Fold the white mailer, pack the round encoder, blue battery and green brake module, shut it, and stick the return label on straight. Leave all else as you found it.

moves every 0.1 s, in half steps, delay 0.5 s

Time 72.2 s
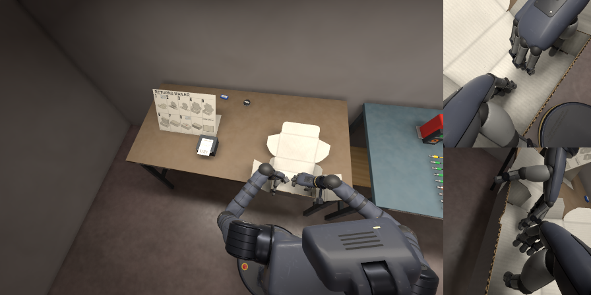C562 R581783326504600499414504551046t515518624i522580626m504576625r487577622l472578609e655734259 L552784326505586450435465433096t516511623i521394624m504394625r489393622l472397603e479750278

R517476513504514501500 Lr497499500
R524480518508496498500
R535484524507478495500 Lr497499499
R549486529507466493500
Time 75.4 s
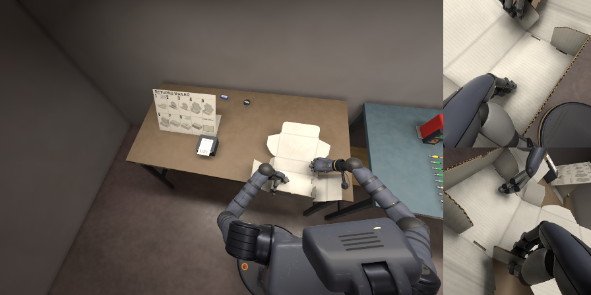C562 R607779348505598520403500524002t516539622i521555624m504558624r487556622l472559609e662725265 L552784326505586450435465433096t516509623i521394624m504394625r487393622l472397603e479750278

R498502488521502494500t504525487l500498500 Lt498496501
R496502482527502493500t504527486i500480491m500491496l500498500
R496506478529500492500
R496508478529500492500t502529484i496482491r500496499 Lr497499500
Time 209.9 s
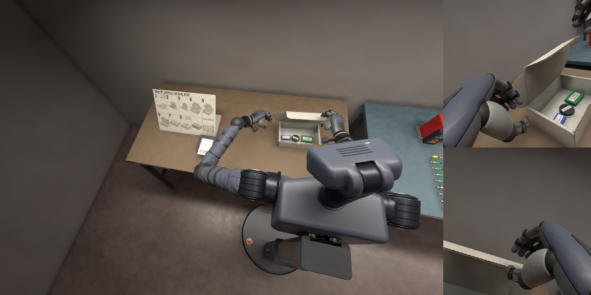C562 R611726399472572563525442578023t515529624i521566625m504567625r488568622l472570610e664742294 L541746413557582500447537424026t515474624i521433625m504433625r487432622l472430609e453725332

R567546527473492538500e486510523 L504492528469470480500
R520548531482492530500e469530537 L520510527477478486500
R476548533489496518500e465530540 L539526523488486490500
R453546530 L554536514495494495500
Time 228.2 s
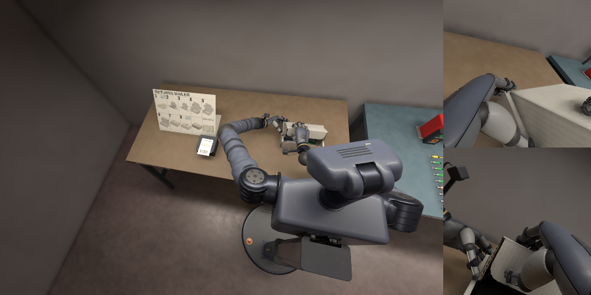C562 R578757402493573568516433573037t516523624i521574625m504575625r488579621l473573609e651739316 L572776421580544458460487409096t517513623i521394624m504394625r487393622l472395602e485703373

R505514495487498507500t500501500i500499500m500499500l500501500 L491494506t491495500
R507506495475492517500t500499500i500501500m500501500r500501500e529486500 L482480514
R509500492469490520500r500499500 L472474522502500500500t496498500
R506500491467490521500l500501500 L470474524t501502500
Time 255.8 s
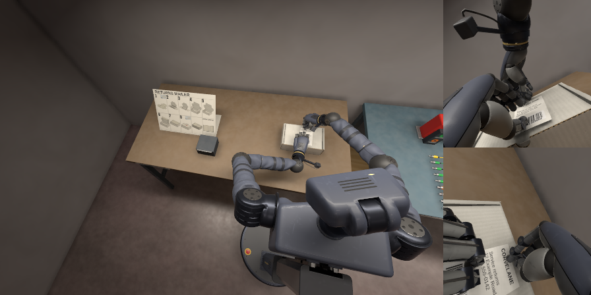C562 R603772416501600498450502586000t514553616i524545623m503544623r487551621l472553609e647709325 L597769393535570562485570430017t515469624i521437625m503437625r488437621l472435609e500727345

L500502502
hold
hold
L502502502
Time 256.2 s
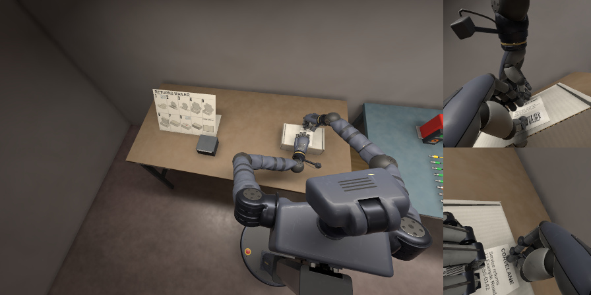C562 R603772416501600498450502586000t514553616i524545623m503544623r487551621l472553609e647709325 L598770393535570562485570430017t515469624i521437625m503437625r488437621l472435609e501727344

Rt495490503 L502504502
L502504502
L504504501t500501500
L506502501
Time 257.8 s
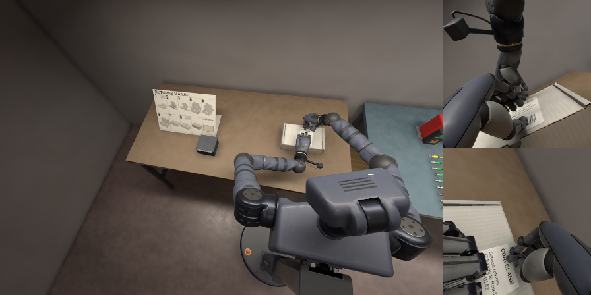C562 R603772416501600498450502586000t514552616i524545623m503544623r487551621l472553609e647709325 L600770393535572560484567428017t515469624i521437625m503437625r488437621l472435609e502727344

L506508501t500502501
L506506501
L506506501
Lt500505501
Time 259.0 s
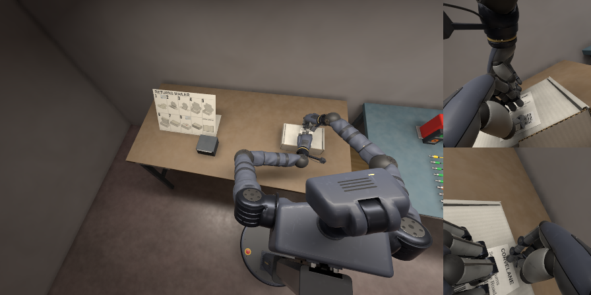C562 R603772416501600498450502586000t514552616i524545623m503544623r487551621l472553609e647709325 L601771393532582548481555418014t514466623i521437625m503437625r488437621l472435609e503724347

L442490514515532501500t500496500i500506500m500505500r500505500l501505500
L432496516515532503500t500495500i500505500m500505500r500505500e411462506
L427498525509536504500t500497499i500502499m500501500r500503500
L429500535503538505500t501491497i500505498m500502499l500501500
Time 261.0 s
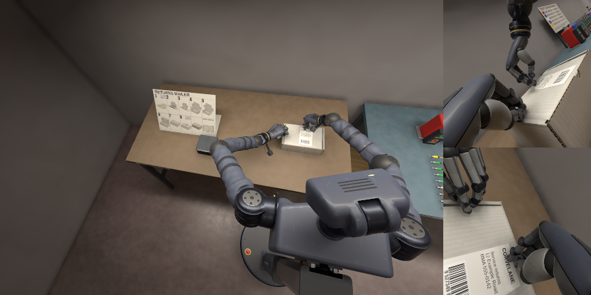C562 R603772415501600499450502586000t513551616i524546624m503547624r487551621l472553609e648708325 L570773407560573531435568466000t515452623i522445627m504448625r488449622l473447609e475705352

R469520445t498500500i497497499m501500499 Li498507497r500499499l500497500
R495520454 L502516500m501502499
R530520465m501496499r500496500l500496500
R549520488t499501500i498494498 Lt501500500i499509497l500502500
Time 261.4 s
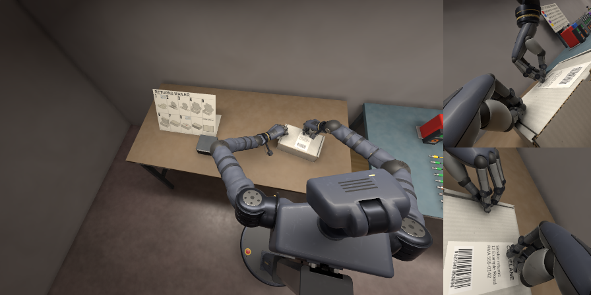C562 R601771403502600499452502588000t511543619i526553627m502550626r488550621l472551609e657710319 L571774407560573532435568466000t514451621i522446626m504449624r487450622l473448610e475705352

R544518514t499500500i499497499m500498499r500501500l500501500 Ll500504500
R534516536e491488516
R527514556
R521512565t499501500m500501501
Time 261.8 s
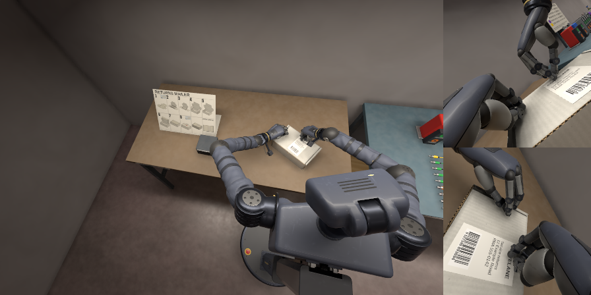C562 R596771394501600499451501587000t510544619i524555627m502552626r487551621l472553609e661712315 L570774407560573531435568467000t515451622i521445627m504448626r487451621l473448610e475705352

R517510566i500504502
R505504556t499500500i499502500
R490500543
R473500526t499500500m500498499
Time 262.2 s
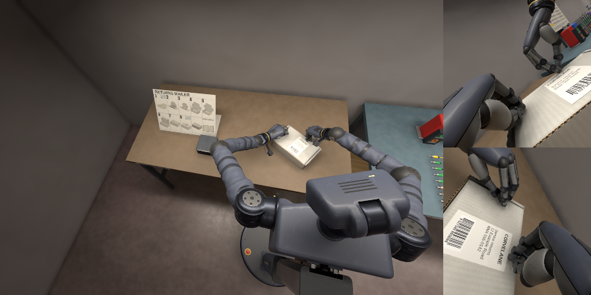C562 R603772395501600498451502587000t510542619i522548624m503549625r487550621l472552609e664710314 L571774407560573532435568467000t514451621i521444627m504448626r487450621l473451610e476705352

R458500513
R463502487t499494501i500501501m500499499
R478502462t499493501i500500501
R493490463
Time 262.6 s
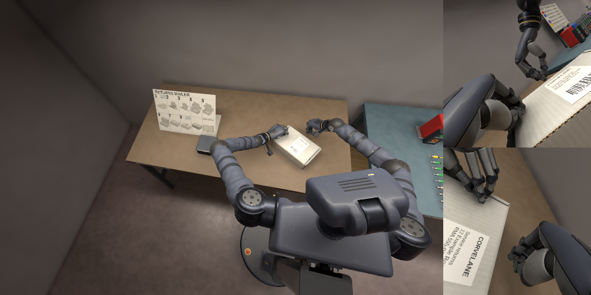C562 R606773408501600497451504587000t510543619i521550625m502551626r487551622l472553609e655709321 L571774407560573531435568467000t515451621i521444627m504448625r487450621l473451610e475705352

R498470482t500496502m501500500e524482495
R495470497t502497502
Rt503498502
R498500502t503501501
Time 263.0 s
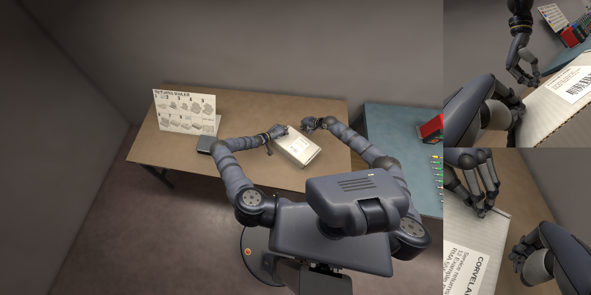C562 R598773410502600497451503587000t510542620i521551625m502551626r487551622l472553609e650709323 L571774407560573531435568467000t515451621i521444627m504448625r487450621l473451610e476705352

R500502502
Rt502502501
hold
R493504493t502502501m501500500
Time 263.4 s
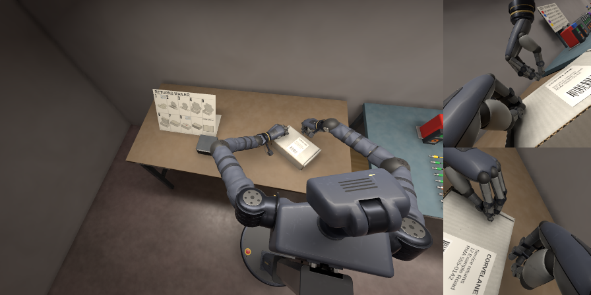C562 R598768405502600498451503587000t509535622i521551626m503550625r487551622l472553609e656707322 L571774407560573531435568467000t515451621i521444627m504448625r487450621l473451610e476705352

R467510468t501503501
R451516451t501503501
R464524462t501504500
R487526476t501505500
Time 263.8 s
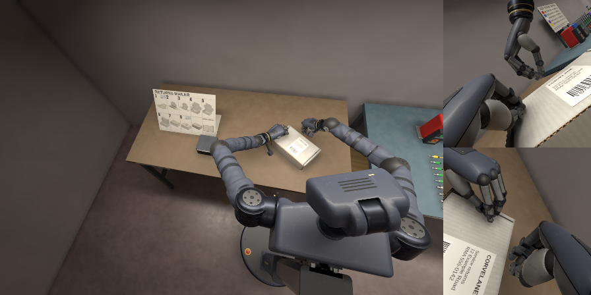C562 R597768405502600497451503587000t512536623i521551626m503550626r487551622l472553609e655707322 L571774407560573531435568467000t515450621i521444627m504448625r487450621l473451610e476705352

R513516471t502511496i500494497m500497498
R535508460t503522490i499487494m500494497
R544508454t502513495i499492497m500497498
R536506458t501502499i499497499m500499500
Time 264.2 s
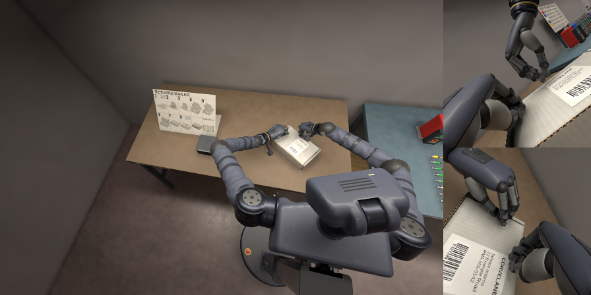C562 R591769398502600497451503587000t514538624i521551626m504550626r487551622l472553609e656709320 L571774407560573531435568467000t515450621i521444627m504448625r487450621l473451610e476705352

R510498469t501500500i500498499
R488494480
R476504484
R476514493m500500499e489504506
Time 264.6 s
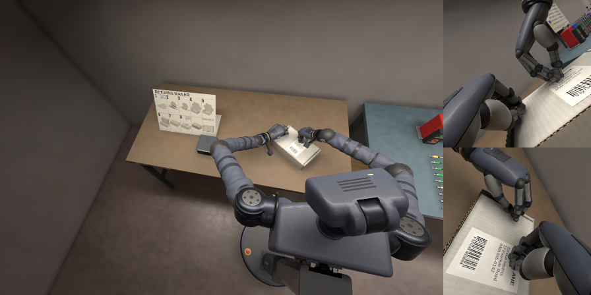C562 R592772391501600498451503587000t514543623i521550625m504549625r487551622l472553609e661711316 L571774407560573531435568467000t515450621i521444627m504448625r487450621l473451610e476705352

R471510516
R463506540
R461506551t502512495i499494498m501497499
R462504544t504526488i498486494m501494497
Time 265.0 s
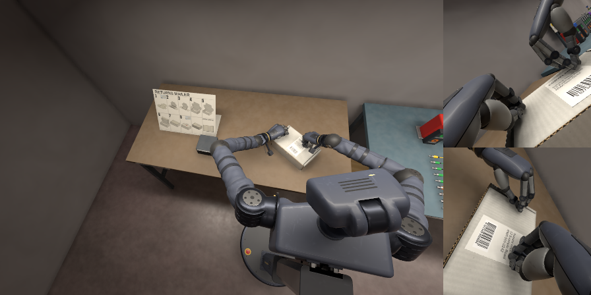C562 R595771383501600498451503587000t514541624i521551625m504549625r487551622l472553609e666712311 L571774407560573532435568467000t515450621i521444627m504448625r487450621l473451610e476705352

R469496518t506536480i497481490m501491495
R476492495t507534481
R479502486
R486514480i497481490
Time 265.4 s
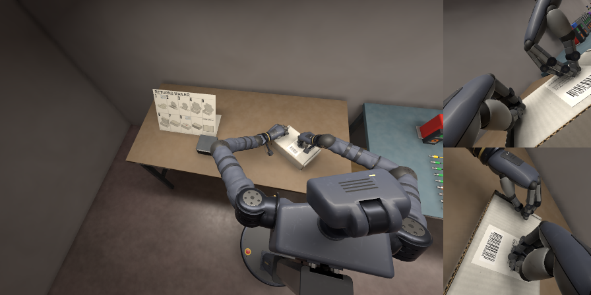C562 R588772386502600497451503587000t514541624i522550625m504550624r487551622l472553609e660712315 L571774407560573532435568467000t515450621i521444627m504448625r487450621l473451610e476705352

R511512471t506529482
R533506459
R542506455t506528483i498482491
R536504458t505520488i499486493m500493496e543494471
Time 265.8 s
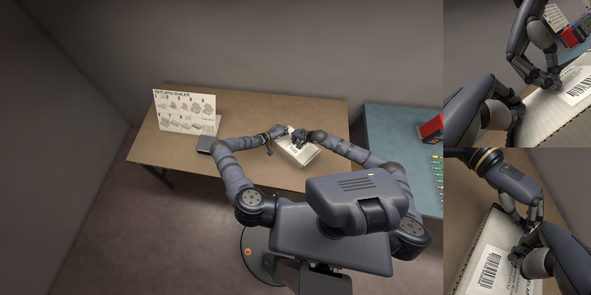C562 R581771390502600497451503587000t514547622i522549625m504550625r487551622l472553609e654713319 L571774407560573531435568467000t515450621i521444627m504448625r487450621l473451610e476705352

R510496469t503512493i500491496m499495498
R488492482t503504497i502495499m499498500
R479504486t502496500i505499501m500500501
R476514493m500501501
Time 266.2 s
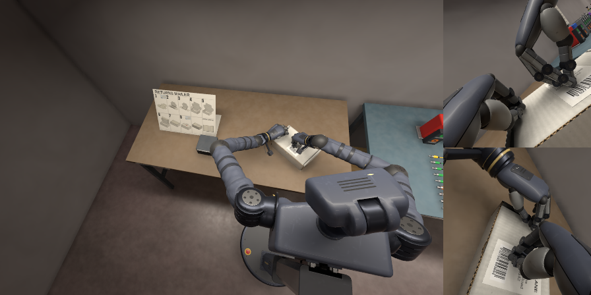C562 R582772383502600498451503587000t513547622i521549625m504550625r487551622l472553609e658715315 L571774407560573531435568467000t515450621i521444627m504448625r487450621l473451610e476705352

R469512516
R465506540
R461504551
R466498546
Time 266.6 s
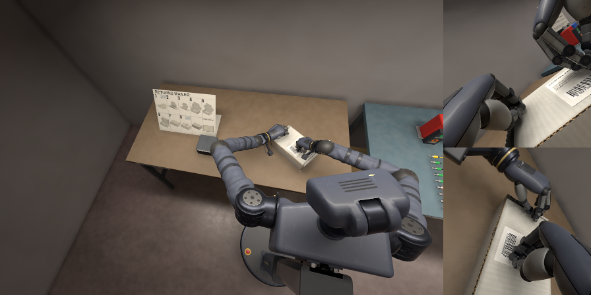C562 R585771376502600498451503587000t513546621i522550625m503550625r487551622l472553609e663714312 L571774407560573532435568467000t515450621i521444627m504448625r487450621l473451610e475705352

R481476526
R496462511
R503474504m501499499
R502494502t501501500
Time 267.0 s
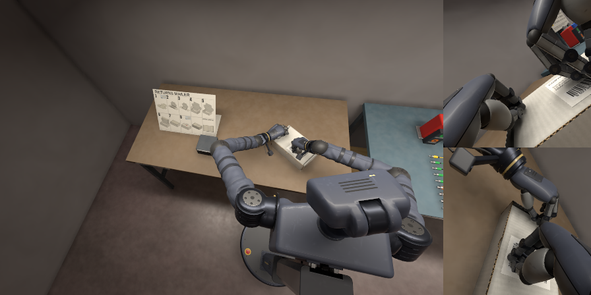C562 R578772378502600497451503587000t513541622i522548625m503548624r487551622l472553609e657716315 L571774407560573532435568467000t515450621i521444627m504448625r487450621l473451610e476705352

hold
hold
R524478497i500502501r500501500l500501500 L500490500
R551454490t501493501i501509502m500507501r500508501l499507501e550468486 L496462501t501501501m500502499l500499500
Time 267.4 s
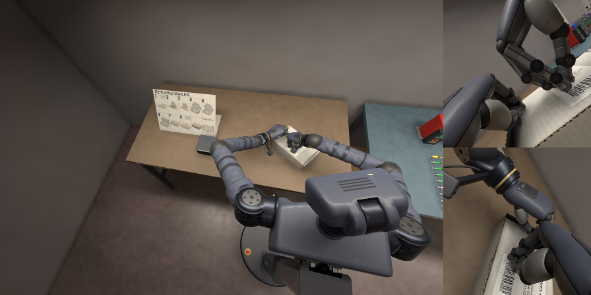C562 R573768384502600497451503587000t512541622i522549625m503551626r487551622l472553609e652714320 L571774407560573531435568467000t515450621i521444627m504448625r487450621l473451610e476705352

R569450486t501483502i501519502m499519502r500518501l499516501 L474436501t501506502i500501499m500496500r500494501l499495500
R578460480t501478501i500525501m500520500r500522500l500517500 L444430497t501518503i500491500m500484502r500488501l497482501
R583466477t501484501i499518499m501513499r500515499l501515499 L429438492t501524502i500483500m500481501r500477501l499476501
R587472478m501508499r500508499l501510499 L424452487t500522501i500484500m500487500r500483500l500482500e440446477
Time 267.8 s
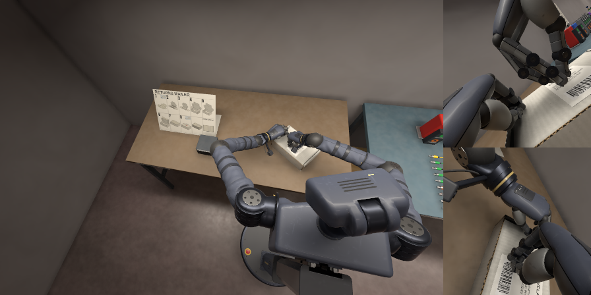C562 R574767384502600497451503587000t512541622i522549625m504551625r487551622l472553609e652714320 L571774407560573531435568467000t515450621i521444627m504448625r487450621l473451610e476705352

R589478476i499502499 L421468481i500488499m500490498r500488500
R589480474t501500501i499500499 L424480478i500494499m500494499l501494499
R587482468 L454490485m500496500
R579484468 L484496493
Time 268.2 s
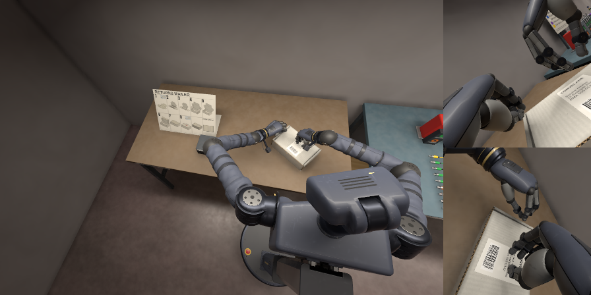C562 R588757381502600497451503587024t514527624i523566627m503566627r487567622l472567610e665707315 L564763408559574531434567466000t515458624i521444626m504443626r487445622l471445610e466697350

R549492480
R517500495 L502502502
hold
hold
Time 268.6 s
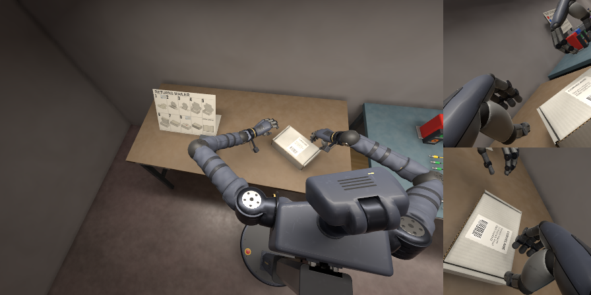C562 R607752376502600497451503587041t514519624i521575626m504574626r487575622l473577609e679702302 L547755404559574531434567466038t515480625i521427625m504427625r487426622l472426610e453688343

hold
R500498498
R501498496 L502498498
R501498496 L500498498
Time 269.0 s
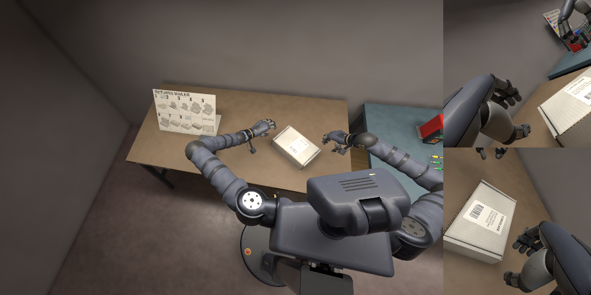C562 R619750371501600498451503587040t515519625i521574625m504574626r487575622l473577609e685699294 L545754403559574531434567466040t515480625i521426625m504425625r487426622l472423610e452687342

L500500498
L500500498
hold
hold
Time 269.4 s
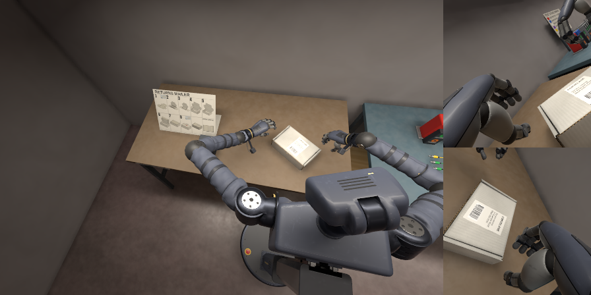C562 R618750371502600497451503587040t515519625i521574625m504574626r487575622l473577609e685699294 L545754403560574531434567466040t515480625i521426625m504425625r487426622l472423610e452687342

hold
hold
hold
hold
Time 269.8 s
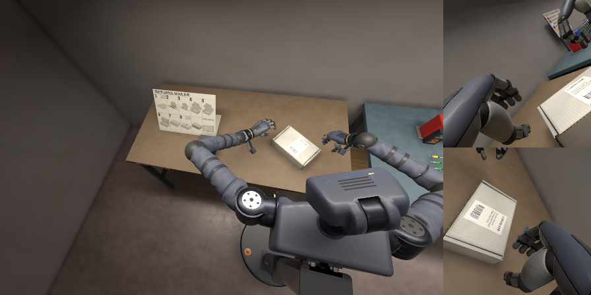C562 R618749371502600497451503587040t515519625i521574625m504574626r487575622l473577609e686698293 L545754403560574531434567466040t515480625i521426625m504425625r487426622l472423610e451687342

hold
hold
hold
hold
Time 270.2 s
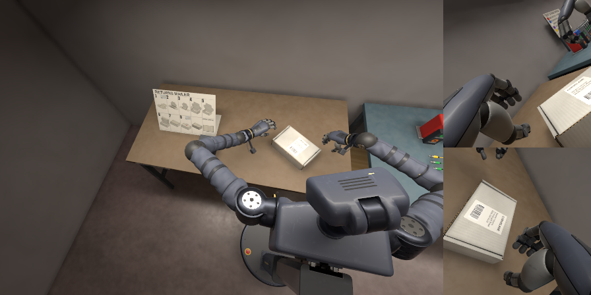C562 R618749371502600497451503587040t515519625i521574625m504574626r487575622l473577609e686698293 L545754403560574531434567466040t515480625i521426625m504425625r487426622l472423610e451687342

hold
hold
hold
hold
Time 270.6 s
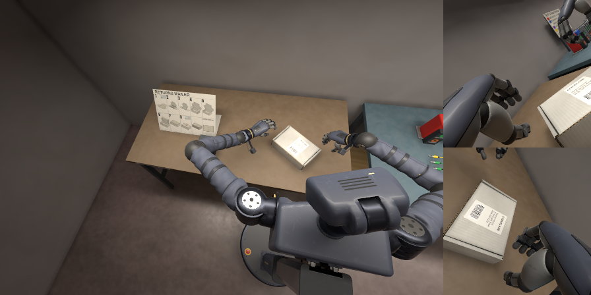C562 R618749371502600497451503587040t515519625i521574625m504574626r487575622l473577609e686698293 L545754403560574531434567466040t515480625i521426625m504425625r487426622l472423610e451687342

done
